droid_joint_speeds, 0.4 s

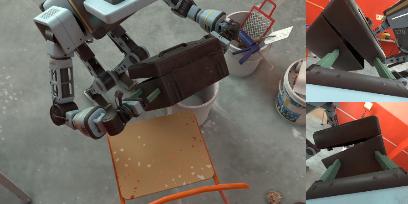R joints 72 33 -10 105 116 -83 85, 524 -148 750, -9 98 -16, 73 18 66, 105. L joints 53 30 4 86 -56 97 -86, 498 257 615, -4 -100 6, -100 4 -8, 106. Torso joints 132. Camera 1070 -650 1975, -35 34 -87, 71 71 -1

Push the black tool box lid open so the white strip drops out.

[-0.02, -0.01, 0.00, 0.02, -0.02, 0.01, -0.06, 0.05, -0.02, 0.01, 0.02, 0.02, 0.00, -0.02, 0.00, 0.05, 0.000]
